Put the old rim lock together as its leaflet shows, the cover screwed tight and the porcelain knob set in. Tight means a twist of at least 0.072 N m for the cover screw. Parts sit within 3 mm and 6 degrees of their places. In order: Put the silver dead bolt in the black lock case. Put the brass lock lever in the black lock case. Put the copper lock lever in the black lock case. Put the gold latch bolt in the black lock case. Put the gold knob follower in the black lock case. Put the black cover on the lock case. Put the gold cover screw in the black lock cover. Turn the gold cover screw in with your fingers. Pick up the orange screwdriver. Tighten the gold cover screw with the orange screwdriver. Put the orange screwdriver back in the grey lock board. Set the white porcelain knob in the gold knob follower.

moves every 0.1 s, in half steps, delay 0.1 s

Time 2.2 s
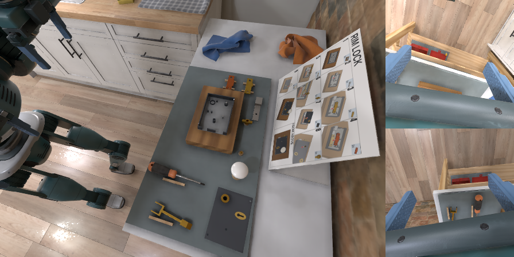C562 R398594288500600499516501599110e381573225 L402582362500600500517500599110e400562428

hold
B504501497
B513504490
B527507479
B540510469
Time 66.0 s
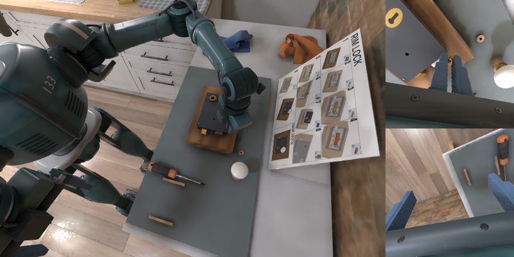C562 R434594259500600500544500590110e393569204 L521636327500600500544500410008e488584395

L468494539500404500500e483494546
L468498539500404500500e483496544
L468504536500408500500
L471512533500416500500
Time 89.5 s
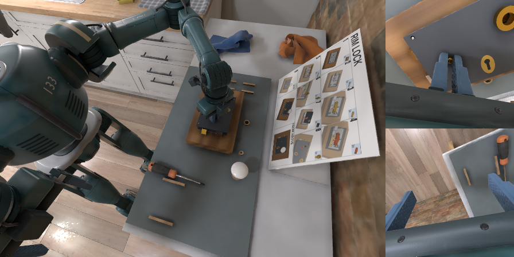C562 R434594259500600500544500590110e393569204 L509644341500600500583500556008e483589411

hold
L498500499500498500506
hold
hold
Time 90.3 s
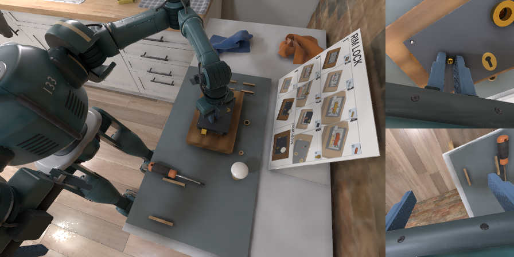C562 R434594259500600500544500590110e393569204 L509644341500600500585500553014e483589411

L501500498500396500500
L500502500498384499500
L500500500500378497500e499494502
L500500500501376498500
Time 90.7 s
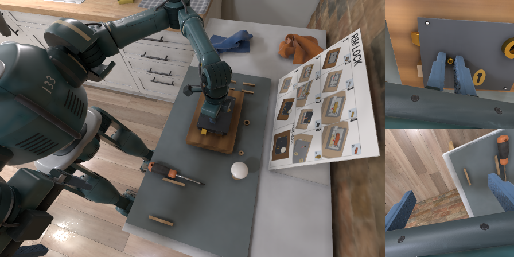C562 R434594259500600500544500590110e393569204 L509644341500600500534500594014e483589411

L500500500500376500500
L500500500498376499500
L499500502498376499500
L500500500500376500500e500498500
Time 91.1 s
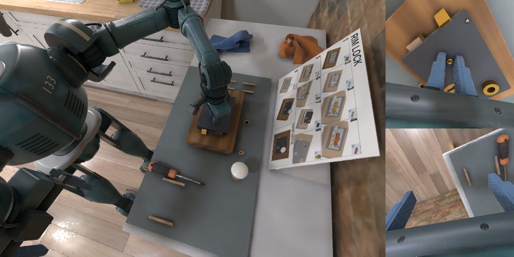C562 R434594259500600500544500590110e393569204 L509644341500600500449500586014e483588411

L500500500500376500500
L501500498500376497500
L500500500500376497500e499494502
L500500500500376500500
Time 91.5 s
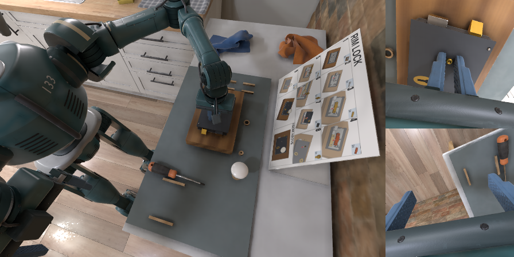C562 R434594259500600500544500590110e393568204 L509644341500600500401500515014e483588411

L500500500500376500500
L500500500500376500500
L500500500500376497500
L500500500500378497500e500496500
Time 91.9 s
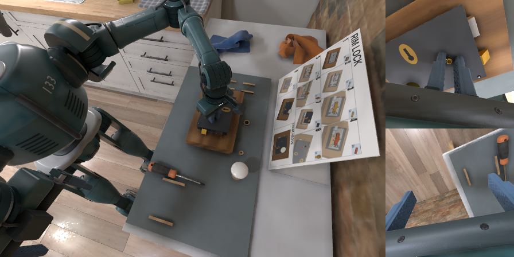C562 R434594259500600500544500590110e393569204 L509644341500600500426500433014e483588411

L500500500500378500500
L500498500500376500500
L500500500500376500500
L500500500500378497500e499494502
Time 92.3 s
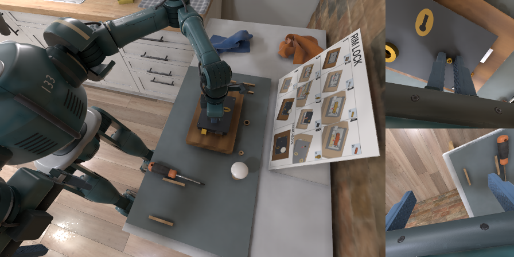C562 R434594259500600500544500590110e393568204 L509644341500600500505500400014e483588411

L500500500500388497500
L500500500500406500500
L500500500500444500500
hold
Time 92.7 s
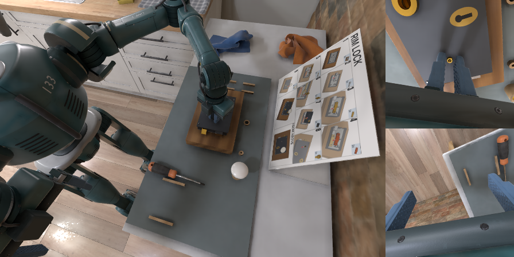C562 R434594259500600500544500590110e393569204 L509644341500600500574500433014e483587411

L500498500500498500500
hold
L500500500500500500492
hold
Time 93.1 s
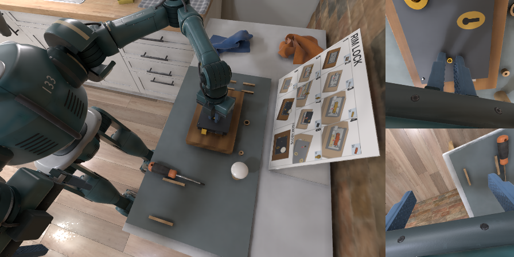C562 R434594259500600500544500590110e393569204 L509644341500600500580500440014e483587411

hold
hold
L500500500500506500500
L500500500500538500500
L500500500499576502500
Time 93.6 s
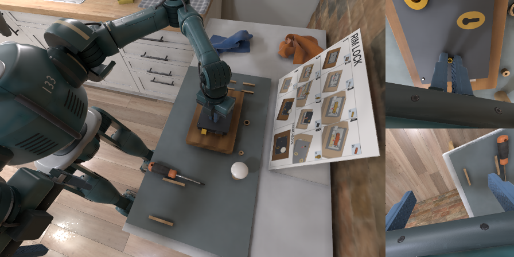C562 R434594259500600500544500590110e393569204 L509644341500600500579500439008e483587411

L500500500500604503500
L500500500502616501500e500496500
L500500500500622500500
L500502500500624500500
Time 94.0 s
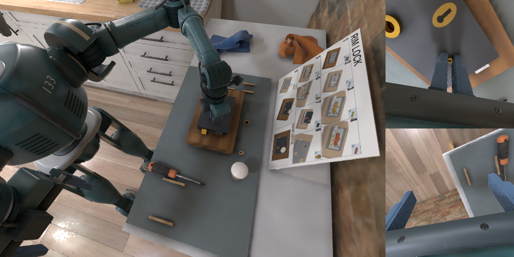C562 R434594259500600500544500590110e393568204 L509644341500600500525500403008e483587410

L500502500500624500500
L500502500502624501500
L500502500500624503500e500500500
L501502498500624503500
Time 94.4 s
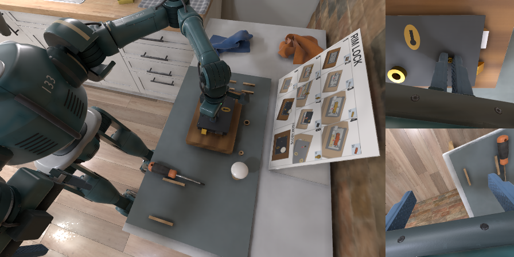C562 R434594259500600500544500590110e393568204 L509644341501600500441501419008e483588411

L500502497499624502500
L500502497499624502500
L498502499499624502500e499498502
L498502499500624500500
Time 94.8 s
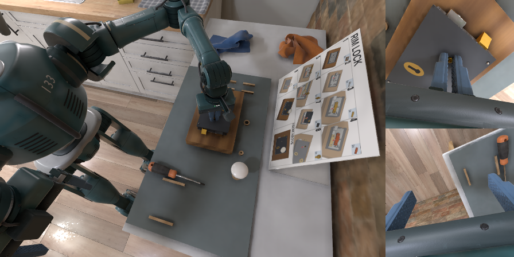C562 R434594259500600500544500590110e393568204 L509644341500600500400500494008e483588411

L498502499500624500500
L498502499500624503500
L498502499500624503500
L498502499500624503500e500498500
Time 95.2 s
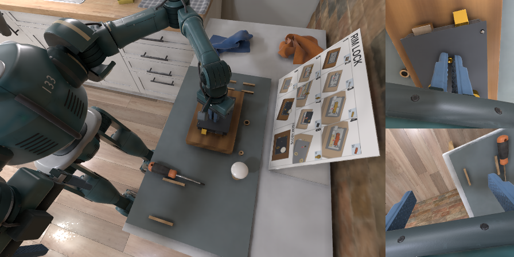C562 R434594259500600500544500590110e393568204 L509644341500600500432500574008e482588411

L498502499499624502500
L498502499500624503500
L498502499502624501500
L498502499502622501500
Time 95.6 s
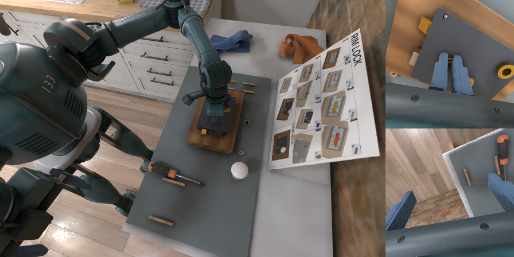C562 R434594259500600500544500590110e393568204 L509644341500600500514500599008e483588411

L498502499499612502500e499498502
L498502499499594502500
L498502499500556500500
L497502500500522500500
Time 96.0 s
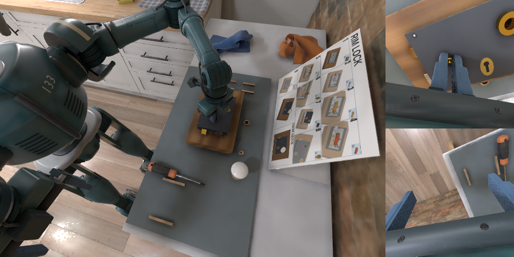C562 R434594259500600500544500590110e393568204 L509644341500600500580500560008e483588411

hold
hold
L500500500500500500500
hold
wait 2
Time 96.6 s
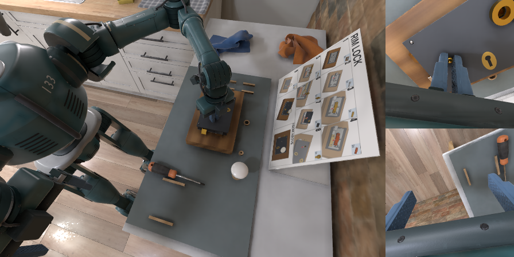C562 R434594259500600500544500590110e393568204 L509644341501600500586500551008e482588411

L500500500500500500507
hold
hold
hold
L500500500500496500500
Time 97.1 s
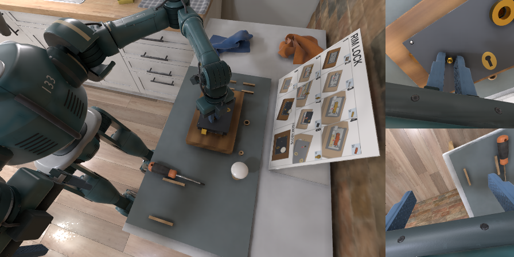C562 R434594259500600500544500590110e393568204 L509644341500600500586500551015e482588411

L500500500500466500500
L500500500500430500500
L500502500500402500500
L500502500500386500500
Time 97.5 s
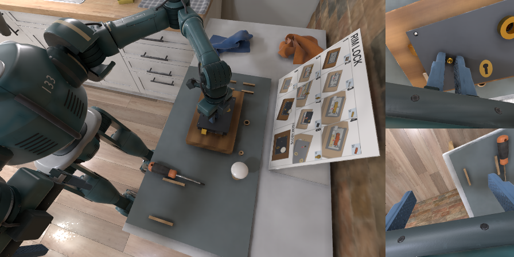C562 R434594259500600500544500590110e393568204 L509644341500600500565500576015e483589411

L500500500500378500500e499494502
L500500500500376500500
L500500500498376499500
L500500500498376499500
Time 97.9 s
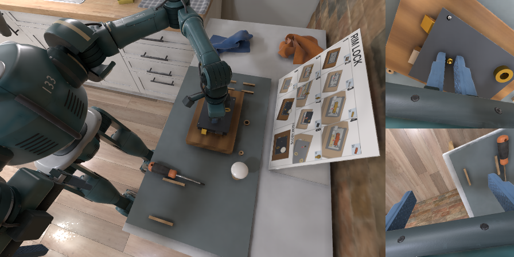C562 R434594259500600500544500590110e393569204 L509644341500600500485500599015e483588411

L500500500500376500500
L500500500500376500500e500498500
L500500500501376498500
L500500500501376498500
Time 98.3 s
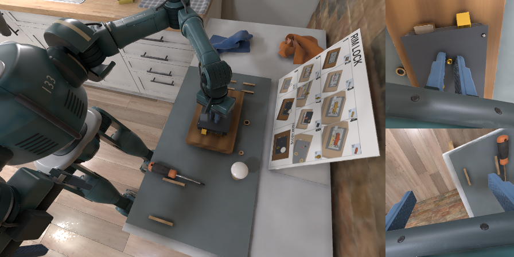C562 R434594259500600500544500590110e393568204 L509644341500600500414500550015e483589411

L500500500498376499500e499496502
L500500500498376499500
L500500500500376500500
L500500500501376498500
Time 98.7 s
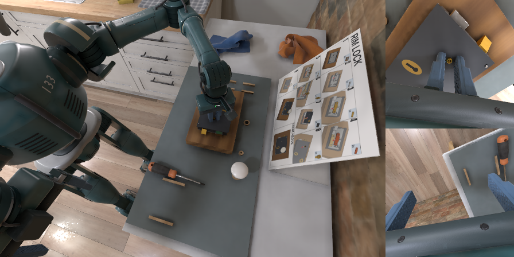C562 R434594259500600500544500590110e393568204 L509644341500600500406500465015e482588411

L500500500501376498500
L500500500498376499500e499496502
L500500500498376499500
L500498500500378500500
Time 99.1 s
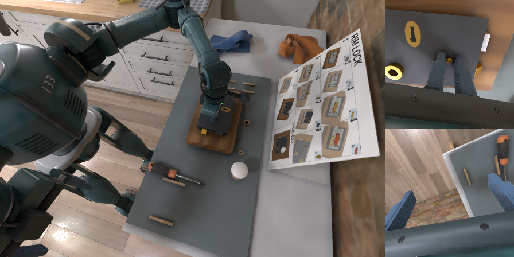C562 R434594259500600500544500590110e393568204 L509644341500600500468500405015e483588411

L500498500500378500500
L500500500501378498500e500496500
L500502500501386498500
L500500500500400500500
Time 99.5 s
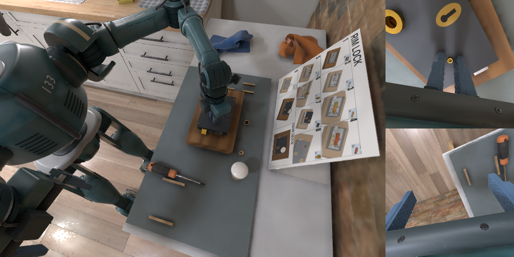C562 R434594259500600500544500590110e393568204 L509644341500600500552500415015e483588411

L500500500500436500500
L500500500500472500500
L500500500
hold
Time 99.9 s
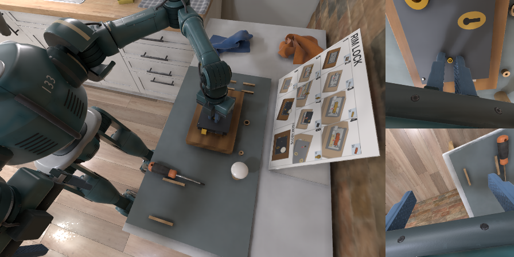C562 R434594259500600500544500590110e393568204 L509644341500600500581500441015e483588411

L500500500500502500491
hold
hold
L500500500
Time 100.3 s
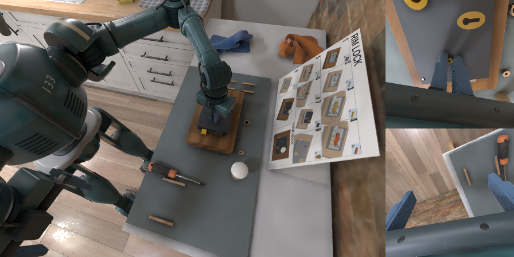C562 R434594259500600500544500590110e393568204 L509644341500600500580500440008e483588411

L500500500500502500500
L500500500500530500500
L500500500500568500500
L500500500500598500500e499494502
L500500500499614502500
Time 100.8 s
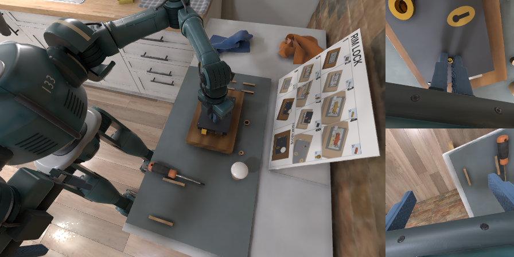C562 R434594259500600500544500590110e393568204 L509644341500600500557500418008e483588411

L500500500500622503500
L500500500502624501500
L500500500500624500500
L500500500499624502500
